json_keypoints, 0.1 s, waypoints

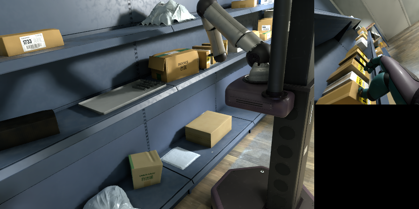R 535 -408 890, 91 -34 -25, -35 -94 0, 49, tips 15 15 124, 24 79 125, 6 79 125, -10 40 66, -21 39 60. Base. Camera -344 1052 1258, 66 -65 -39, -73 -68 -10
{"arm": {"points": [426.6, -367.3, 920.1, 547.4, -375.8, 889.8, 523.3, -440.1, 889.5], "thumb": [14.9, 15.1, 124.2], "index": [23.8, 78.7, 125.4], "middle": [6.2, 78.8, 124.8], "ring": [-9.7, 40.3, 65.8], "little": [-21.2, 38.9, 59.6]}, "base": [0.0, 0.0, 0.000]}

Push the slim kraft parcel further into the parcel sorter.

{"arm": {"points": [444.9, -366.8, 919.9, 565.8, -374.7, 889.4, 541.7, -439.7, 889.8], "thumb": [15.2, 14.3, 124.3], "index": [23.9, 79.4, 125.4], "middle": [6.2, 78.7, 124.8], "ring": [-9.7, 40.4, 65.5], "little": [-21.4, 39.4, 59.1]}, "base": [-0.1, -0.4, 0.000]}
